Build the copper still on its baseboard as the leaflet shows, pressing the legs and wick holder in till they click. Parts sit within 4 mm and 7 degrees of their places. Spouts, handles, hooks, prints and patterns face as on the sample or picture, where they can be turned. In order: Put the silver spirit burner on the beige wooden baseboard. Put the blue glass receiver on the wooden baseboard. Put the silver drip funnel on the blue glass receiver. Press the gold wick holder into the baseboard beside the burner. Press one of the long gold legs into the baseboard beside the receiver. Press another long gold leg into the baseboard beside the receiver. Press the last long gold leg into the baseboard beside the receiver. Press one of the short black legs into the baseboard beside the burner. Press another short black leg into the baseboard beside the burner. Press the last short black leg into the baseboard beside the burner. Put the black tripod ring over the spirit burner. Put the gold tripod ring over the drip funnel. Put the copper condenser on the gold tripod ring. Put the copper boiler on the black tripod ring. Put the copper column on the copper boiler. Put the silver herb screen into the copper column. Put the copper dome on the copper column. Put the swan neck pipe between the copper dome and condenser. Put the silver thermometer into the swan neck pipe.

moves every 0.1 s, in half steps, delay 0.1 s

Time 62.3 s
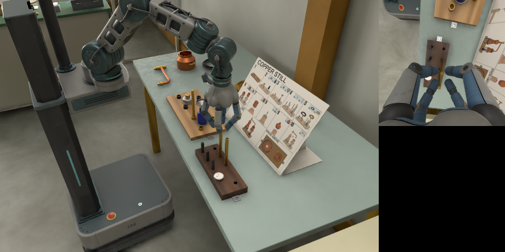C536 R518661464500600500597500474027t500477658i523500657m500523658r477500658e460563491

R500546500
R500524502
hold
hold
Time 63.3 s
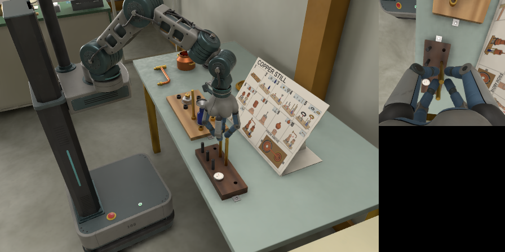C536 R519667464500600500597500474019t500481658i519500658m500519658r481500658e462566490

Rt500506500i495500500m500494500r505500500
Rt500506500i495500500m500494500r505500500
Rt500506500i495500500m500494500r505500500
Rt500500499i495500500m500499499r501500500
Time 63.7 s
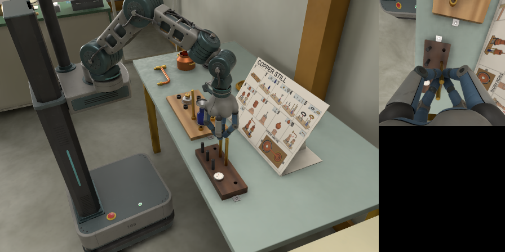C536 R519667464500600500597500474008t500487659i514500658m500514659r485500658e461565490

Rt500503498i499500499m500496498r503500498
Rt500513493i484500491m500481489r518500490
Rt500523486i470500478m500467477r532500478
Rt500525483i466500474m500463472r536500474
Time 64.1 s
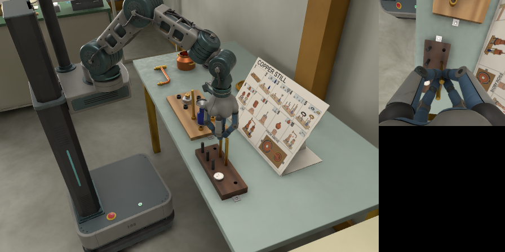C536 R519667464500600500597500474006t500488658i512500657m500513658r487500657e462566490

Rt500524484i467500475r534500475
Rm500464473
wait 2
R499468502
R499440513
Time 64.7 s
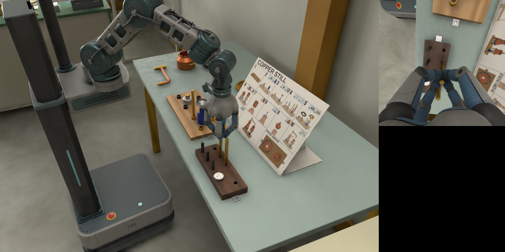C536 R519665464500600500597500474005t500489657i511500657m500512658r487500657e461564490

R501442547500502500500
R504464585
R505480606500504500500t500526483i465500472m500461469r537500471
R504488610500506500500t500527482i463500470m500459467r539500469
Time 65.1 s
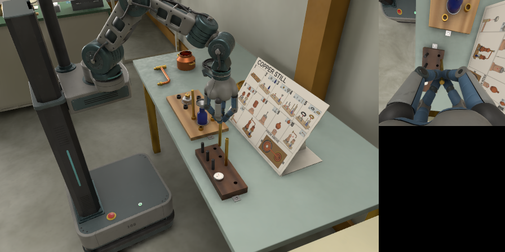C536 R519656480501600499596499472005t500489657i511500657m500512658r487500657e457558499

R504494610
R505496612502504501500e498490544
R504494610502504501500e500492541
R503494606500504500500e503492545
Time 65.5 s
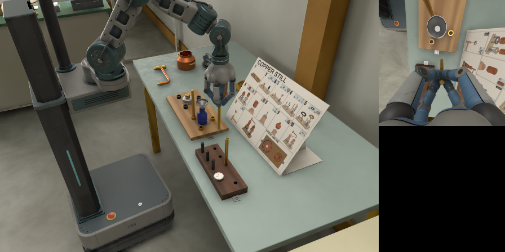C536 R520655503500600500595500469004t500489657i511500657m500512658r487500657e457555509

R505496604500504500500
R505502596
R503510571502504500500
R501520547
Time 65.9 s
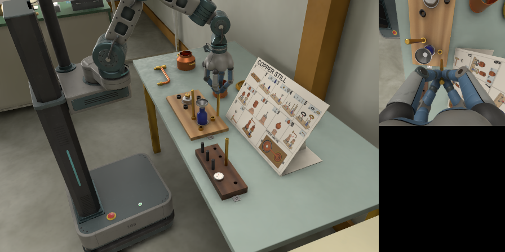C536 R521656523501600500594499466004t500489657i511500657m500512658r487500657e459553518

R499516523
hold
hold
hold
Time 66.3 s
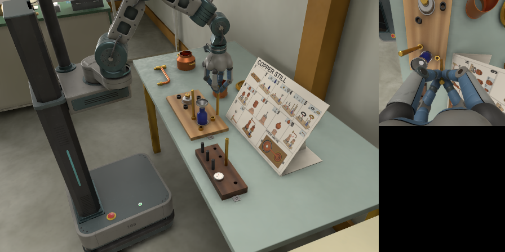C536 R521658526501600500594500466004t500489657i511500657m500512658r487500657e460554519

hold
hold
R485500499
R471502499
R471508501
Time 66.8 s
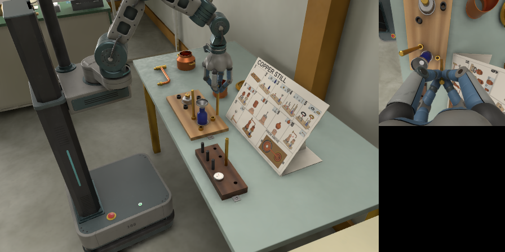C536 R519658526500600500594500466004t500489657i511500657m500512658r487500657e458553519

R484514500
R494520499
R500522500
R500522500
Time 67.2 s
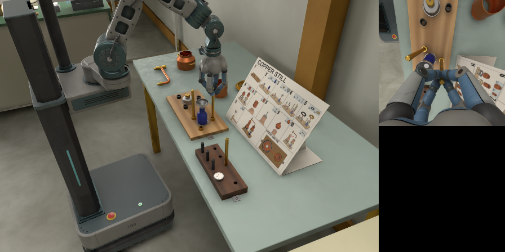C536 R516661526501600500594499466004t500489657i511500657m500512658r488500657e458553519

R500522500
R500522500
R498526500
R500526500
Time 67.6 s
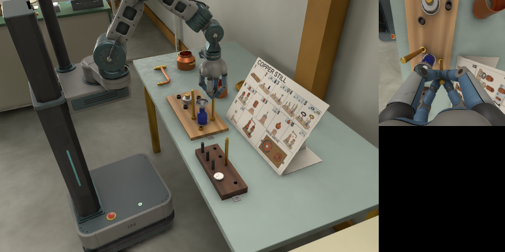C536 R516664526501600500594499466004t500489657i511500656m500512658r488500657e460554519

hold
hold
R500510500
R500498500
R500496500
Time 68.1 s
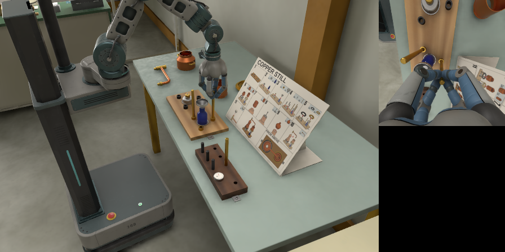C536 R516664526501600500594499466004t500489657i511500657m500512658r488500657e459554519

hold
hold
R500498500t500521487i471500479m500468478r531500479
R500500500t500508496i489500494m500488494r511500494
Rt500499500i501500500m500501500r499500500
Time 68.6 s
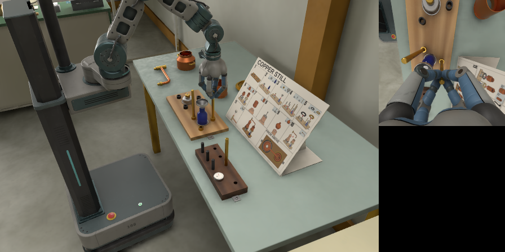C536 R516664526501600500594499466007t500488658i512500657m500513658r486500658e459554519

Rt500497500i503500500m500503500r497500500
Rt500495500i505500500m500505500r495500500
Rt500490500i511500500m500510499r490500500
Rt500490500r491500500
Rt500494500i506500500m500506499r495500500
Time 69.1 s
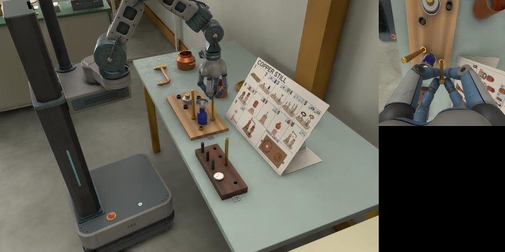C536 R516664526501600500594500466024t500479658i521500657m500521658r478500658e459554519

R500494500m500502500
R500468500
R501442494
R503440462m500499500
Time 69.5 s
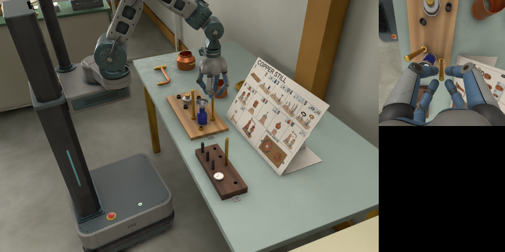C536 R516658525501600500594499466028t500477657i523500657m500523658r477500658e456552518

R508456424
R510478397e491508455
R510494388
R509500387
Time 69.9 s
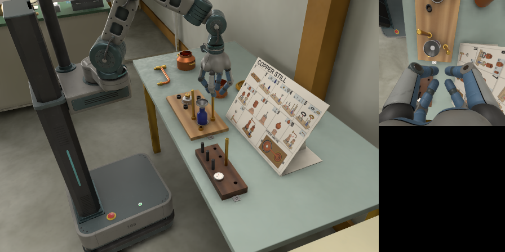C536 R518651506500600500594500466027t500477657i523500657m500523657r477500658e454553510

R512500388
R510500388
R510500388
R510500388
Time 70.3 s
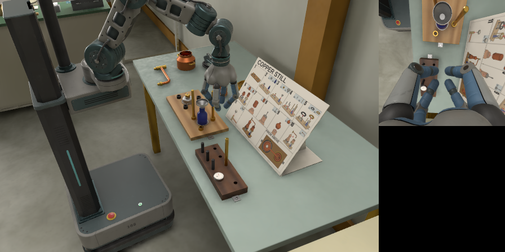C536 R520651482500600501594500466027t500477657i523500657m500523657r477500658e457556500

R512500388
R511502394
R510506405e517538453
R507518428e513536462
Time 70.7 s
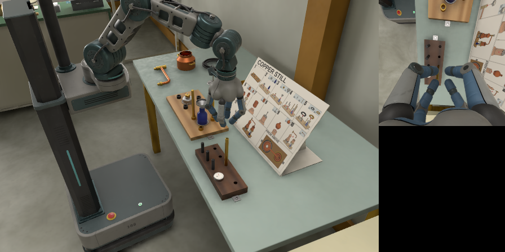C536 R522652459500600501594500466027t500477657i523500657m500523657r477500658e461564490

R503526452
R503518479
hold
hold
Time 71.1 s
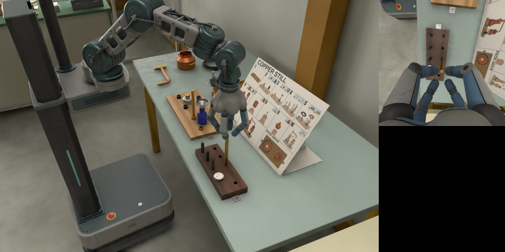C536 R523655452500600500594500466027t500477657i523500657m500523657r477500658e463568486

hold
hold
hold
R500528502
R500554502
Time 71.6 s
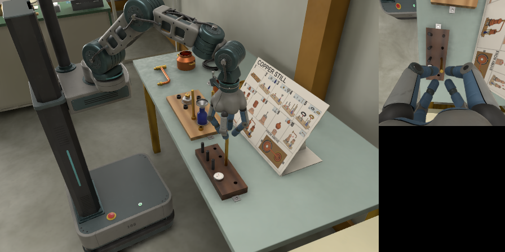C536 R523656453501600500594499466027t500477657i523500657m500523657r477500658e463568486

R500558500
R500544500
R500524500
hold
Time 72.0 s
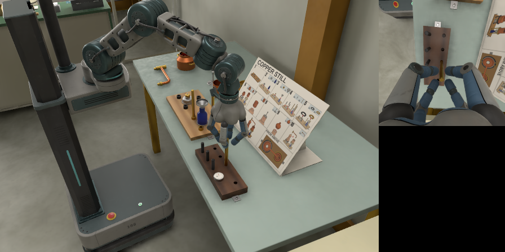C536 R523667453500600500594500466027t500477657i523500657m500523657r477500658e465571485

hold
hold
Rt500505500i496500500m500495500r505500500
hold
Rt500505500i496500500m500495500r505500500
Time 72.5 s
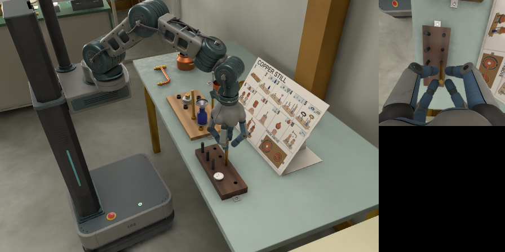C536 R523667453500600500594500466023t500479658i521500657m500521657r479500658e465571485

Rt500505500i496500500m500495500r505500500
Rt500505500i496500500m500495500r505500500
Rt500505500i496500500m500495500r505500500
Rt500505500i496500500m500495500r505500500
